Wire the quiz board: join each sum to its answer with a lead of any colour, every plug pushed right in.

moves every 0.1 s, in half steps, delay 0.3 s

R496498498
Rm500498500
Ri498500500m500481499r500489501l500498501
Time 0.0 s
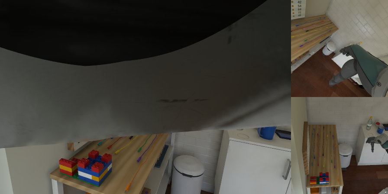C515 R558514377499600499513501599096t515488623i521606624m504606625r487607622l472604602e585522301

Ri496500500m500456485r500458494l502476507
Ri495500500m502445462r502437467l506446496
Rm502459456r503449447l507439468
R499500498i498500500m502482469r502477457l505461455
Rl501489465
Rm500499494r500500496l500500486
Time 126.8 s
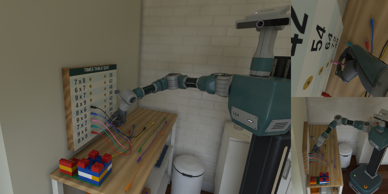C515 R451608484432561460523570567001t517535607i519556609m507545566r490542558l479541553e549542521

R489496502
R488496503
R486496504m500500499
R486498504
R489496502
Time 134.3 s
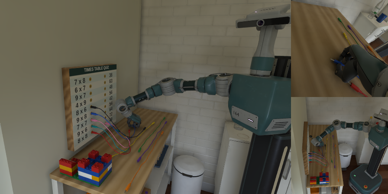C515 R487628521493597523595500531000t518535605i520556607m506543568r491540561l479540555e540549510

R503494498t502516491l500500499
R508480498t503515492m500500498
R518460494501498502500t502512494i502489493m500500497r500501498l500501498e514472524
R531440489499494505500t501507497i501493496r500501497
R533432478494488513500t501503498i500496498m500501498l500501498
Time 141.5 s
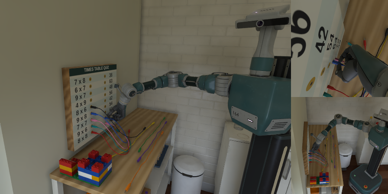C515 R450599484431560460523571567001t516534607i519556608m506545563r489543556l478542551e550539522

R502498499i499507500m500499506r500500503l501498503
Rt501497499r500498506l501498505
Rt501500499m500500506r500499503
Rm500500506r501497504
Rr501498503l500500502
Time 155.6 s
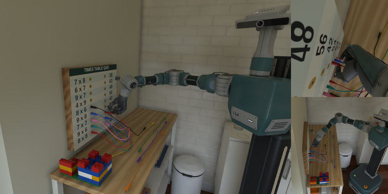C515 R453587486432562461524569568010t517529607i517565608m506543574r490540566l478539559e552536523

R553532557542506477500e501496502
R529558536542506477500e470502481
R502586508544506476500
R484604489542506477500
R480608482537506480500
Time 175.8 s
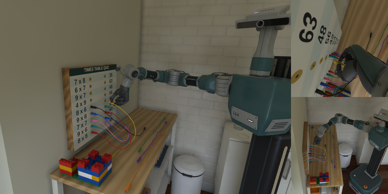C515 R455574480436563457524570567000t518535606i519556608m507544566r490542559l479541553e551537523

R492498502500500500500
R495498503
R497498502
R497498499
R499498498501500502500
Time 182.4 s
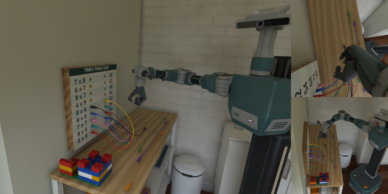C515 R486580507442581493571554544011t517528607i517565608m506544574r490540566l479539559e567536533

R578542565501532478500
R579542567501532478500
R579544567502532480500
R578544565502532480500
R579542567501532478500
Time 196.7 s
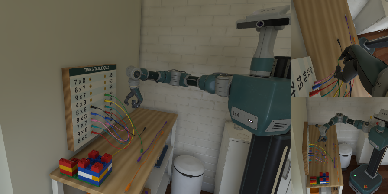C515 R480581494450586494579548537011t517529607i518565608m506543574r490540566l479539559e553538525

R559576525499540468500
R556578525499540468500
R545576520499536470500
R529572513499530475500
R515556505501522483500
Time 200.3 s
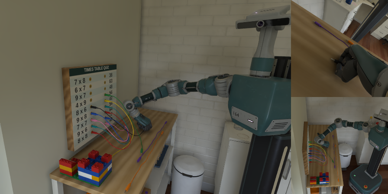C515 R506628512505597524598500478000t518536605i519556607m507544568r491540561l479540555e551553520

R504486500499496503500r500501498l500501499
R504468500499490505500t500513493i502487492m500500498l500501498
R501444497497484511500t500508495i501491494m500501497r500501498
R497428490498478515500t499504498i500495497r500501498l500501498e522462524
R482420478495472519500t500502498i501496498
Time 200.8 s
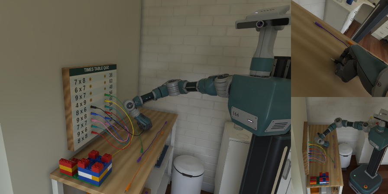C515 R507626512503597523598501480000t518536606i519556607m507545565r490542558l479541553e552552521

R469418467494466522500i501497498r499501499
R458416460495464524500t500502499i500498499
R453412456495462526500m500499501r500500501l500499501
R452412454495460526500m500499502
R453414456495460526500t500503499i501496498l501499502
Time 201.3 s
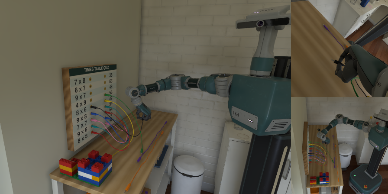C515 R501606507482597518598518505001t518535606i519556607m507546562r490543556l478542550e556544526

R450414455495460526500m500500502r500500501
R450414455493460527500
R450414455493460527500
R448414456495462526500
R448414456495462526500
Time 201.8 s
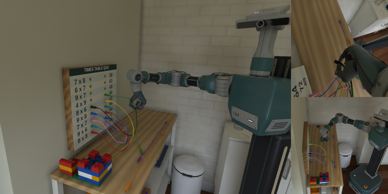C515 R486583494455589500583542537000t518535606i519556608m507545564r490543557l479541552e554539525

R448416456493460527500r500499501
R449424461495460526500
R447434466495464526500e489482490
R446464483494470522500t501504499i501495498r500500499e494486494
R447494501497476518500t501505498m500500499r500501499l500500499e500500500
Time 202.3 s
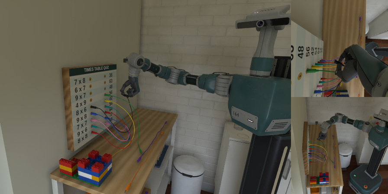C515 R470560482439575475552561559000t517535606i519556608m507545565r490542558l479541552e550534522

R455514510498482513500i501494497r500501498
R469516511498488508500t500506497m500500498
R485510506499494505500t501507497i501493496
Rt500506497i500494496l500501499
Rt500504499i500496498
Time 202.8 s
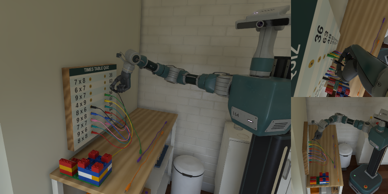C515 R456555480436564458526570567000t518535606i519555608m507545564r490543557l478541552e548532520

Rt500503498i500497498m500500501l500500501
Rm500500502r500500501
hold
Rt500503499m500500502r500499502l501499501
hold
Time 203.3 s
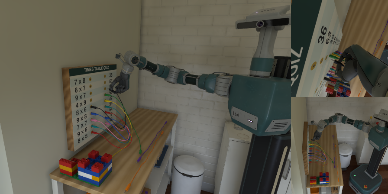C515 R455555480436563456524570567000t518535606i519556608m507545563r490543556l478542551e548533520

hold
hold
hold
hold
hold
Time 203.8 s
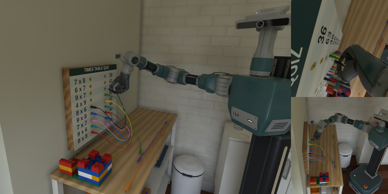C515 R455556480436563456524570567000t517535606i519556608m507545566r490542559l479541553e548533521

hold
hold
hold
R494502501499502498500
R485504502
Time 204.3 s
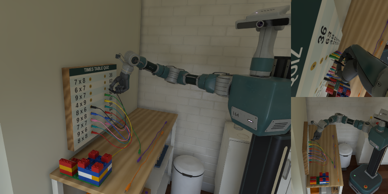C515 R455556480436563456524570567000t517535606i519556608m507545566r490542559l479541553e548533521

R487502501499502498500
R492498502
R495496503
R496498500
R497498499
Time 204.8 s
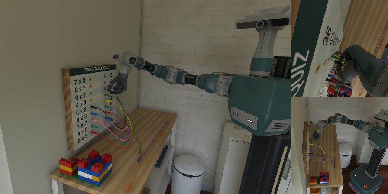C515 R452556481436564457526571566000t517535606i519556608m507545566r490542559l479541553e546533519

R498498501
R501496502501502502500
R502494503502504503500
R503492505503504505500
R503492505501504506500
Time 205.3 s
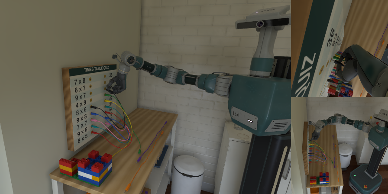C515 R450556482436564457526571566000t517535606i519556608m507545566r490542559l479541553e545533518

R503492505501504506500
R503492505
R503494501501502502500
R502496499
R502498499i501496498
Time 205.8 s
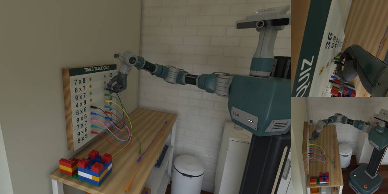C515 R451555483432561460525571566001t517535606i519556608m507545566r490542559l479541553e547533519

hold
Rt501505498i501495498r499501499
Rt501508496i501492496
R500498500t502515491i503486491
R497498499t504522486i505480485m500500499
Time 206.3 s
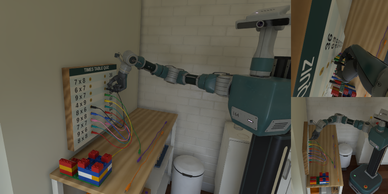C515 R451554484431561461525571566001t517534607i519556608m507545566r490542559l479541553e547533519

R496498500t505525483i506477482m500500498r500500499l500501499
R494498501
R491498501t505525482m500500498r500501498l500501499
R489498502
R488498503l500500499
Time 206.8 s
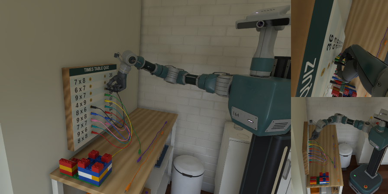C515 R450554484431561461525571566000t516535607i519556608m507545564r490542558l478541552e546533519

R486498504
R488498503
R490498503
hold
hold
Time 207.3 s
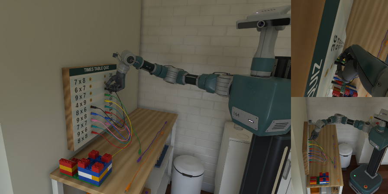C515 R448554485432561461526571566000t516535607i519556608m507545563r490543556l478542551e545533518

R497500499
R503500498
R505500497
R505498497t504520487i504482488
R505498497t501507496i501493496
Rt500499500i500501500
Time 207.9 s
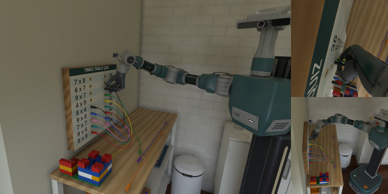C515 R448554485431561461525571566000t516535607i519556608m507545563r490543556l478542551e545533518

Rt500498500
Rt500498500i500503500
Rt500497500i500503500
Rt500495500i499507500m500500502r500499501l500499501
Rt501495500i499507500m500499506r500500503
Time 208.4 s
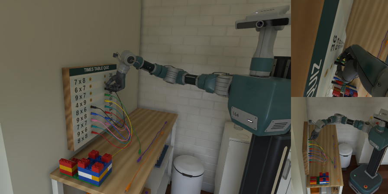C515 R448554485431561461525571566002t516533607i519557608m507545563r490543556l478542551e546533518

Rt501498500r500499505l501498505
Rm500500506r500497505l501499504
Rt501501499m499500506r500498505l501498504
Rr500499504l501500504
hold
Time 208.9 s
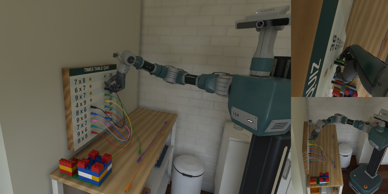C515 R448554485431561461525571566011t516528607i518565608m507544568r490542560l478540554e546533518

Rm500500501r500500502l500500502
Rr500500502l500500501
R504496500r500500501l500500501
R515488505
R529478510502504499500
R561476508501518490500
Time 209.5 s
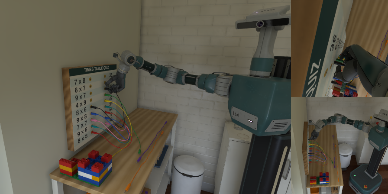C515 R448554485431561461525571566010t517529606i518565608m506543574r490540566l478539559e546533518

R588484503502530480500
R598514516502536476500
R595544534502536476500
R591564548502536476500
R591568551502536476500
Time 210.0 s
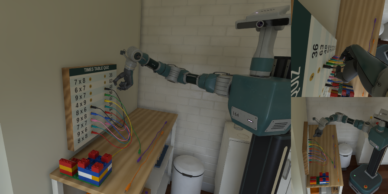C515 R463551487432568472541567562010t517529606i518565608m506543574r490540566l478539560e549531521

R590568549501536474500
R590566549501536474500
R590566549502536476500
R588566550502536476500
R588566550502534476500
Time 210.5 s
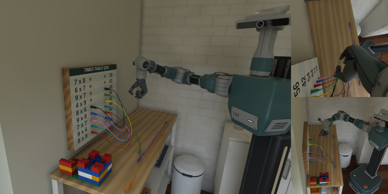C515 R487568501443582494573553543010t517529606i518565608m506543574r490540566l478539560e561534530

R586566551500534477500
R588566550500536477500
R585566549503536477500
R585566549503534477500
R586566551500534477500
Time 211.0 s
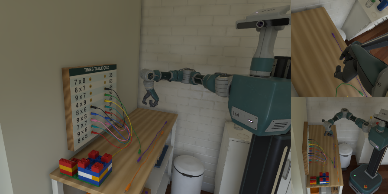C515 R511587516463592511592535516010t517529606i518565608m506543574r490540566l478539560e576535537

R586566551500536477500
R583566550502536476500
R568568541503534477500
R547568528502530480500
R523558515501524486500
